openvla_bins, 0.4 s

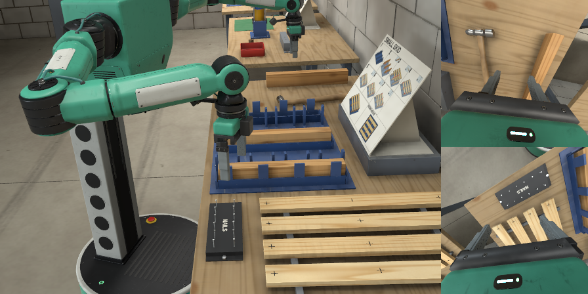R 30 35 1079, 6 89 45, 33 -44 83, 110. L 317 -408 2032, 7 90 44, -2 -44 90, 62. Base. Camera 749, -6 -89 -45

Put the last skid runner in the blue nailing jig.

128 128 128 128 128 128 255 146 91 188 128 126 128 143 128 128 128
